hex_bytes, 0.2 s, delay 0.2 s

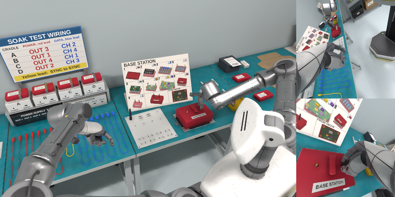R 294 916 1014, 0 100 0, 15 0 99, 10, tips 16 35 134, 26 63 135, 6 60 135, -11 47 60. L -225 768 598, -12 99 -8, -80 -14 -59, 0, tips 27 -85 102, 31 -119 131, 6 -44 70, -11 -41 63. Base. Camera 998, -1 65 76, 100 1 0

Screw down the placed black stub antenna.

7FB7F48068048042E6D7880080080080080080080080F8008007FD815800800800800800800FFF800800800800800800800800800800800800802800803
